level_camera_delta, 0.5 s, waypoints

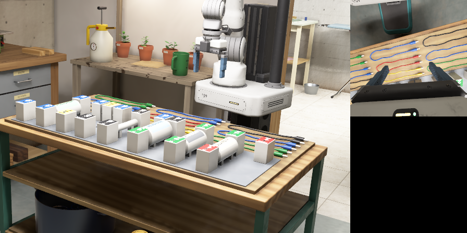R 143 354 1841, 0 100 0, 75 0 -66, 110. Base. Camera 1424, 2 28 96, 100 -6 0

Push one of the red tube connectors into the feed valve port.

R500522500 B501500500
